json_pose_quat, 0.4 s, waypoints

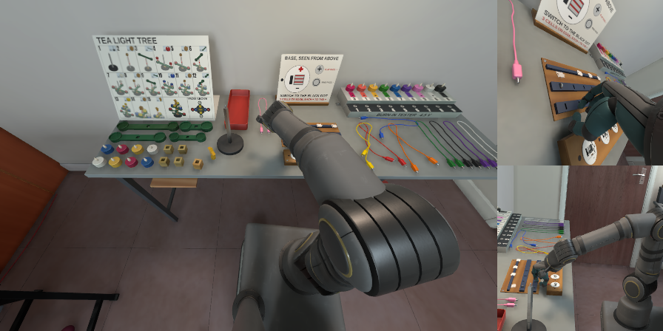R 433 47 24, 3 -5 -100, 68 -73 6, 3, tips 15 28 90, 15 51 92, 5 36 62. Base. Camera 10 166 478, 56 5 -83, 9 -100 0
{"arm": {"position": [0.433, 0.047, 0.024], "rotation": [0.028, 0.930, 0.366, 0.005], "gripper": 0.003, "thumb": [0.015, 0.028, 0.090], "index": [0.015, 0.051, 0.092], "middle": [0.005, 0.036, 0.062]}, "base": [0.000, 0.000, 0.000]}

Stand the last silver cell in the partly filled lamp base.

{"arm": {"position": [0.471, 0.057, 0.025], "rotation": [0.020, 0.996, 0.090, 0.002], "middle": [0.005, 0.037, 0.062]}}
